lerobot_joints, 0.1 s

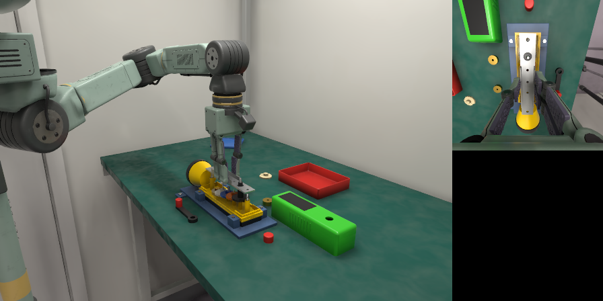R joints -16 104 78 119 72 93 3, 508 -292 97, 0 0 -100, -95 31 0, 25. Torso joints 601. Base. Camera -29 -739 376, 73 61 -31, 64 -77 -2
{"j1.pos": -16.1, "j2.pos": 103.9, "j3.pos": 78.2, "j4.pos": 119.2, "j5.pos": 72.0, "j6.pos": 93.1, "j7.pos": 2.9, "grip.pos": 21, "t1.pos": 600.7, "forward.pos": 0.0, "left.pos": 0.0, "turn_left.pos": 0.0}

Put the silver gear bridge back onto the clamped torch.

{"j1.pos": -16.1, "j2.pos": 103.7, "j3.pos": 78.7, "j4.pos": 119.5, "j5.pos": 72.4, "j6.pos": 92.8, "j7.pos": 2.8, "grip.pos": 13, "t1.pos": 600.7, "forward.pos": -0.1, "left.pos": 0.0, "turn_left.pos": 0.0}
